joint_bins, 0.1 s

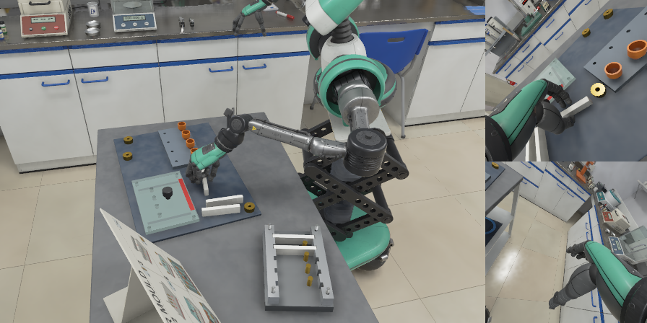R joints 15 79 39 137 86 -99 40, 390 -308 207, 0 0 -100, 100 0 0, 96, tips 15 -12 123, 21 106 124, 4 106 125, -13 107 122, -28 104 102. L joints -19 86 32 117 63 -61 43, 514 410 32, 1 -1 -100, -98 -20 -1, 23, tips 15 -28 124, 24 -66 125, 6 -65 125, -10 -40 66, -21 -39 59. Torso joints 162. Base. Camera 398 1369 844, 0 -79 -61, -100 -2 3

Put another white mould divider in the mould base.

128 128 128 128 128 128 128 255 128 128 128 128 128 128 128 128 128 128 128 128 128 128 128 128 128 128 128 128 128 128 38 128 126 128 128 130 128 128 130 128 128 128 128 128 128 128 128 128 128 128
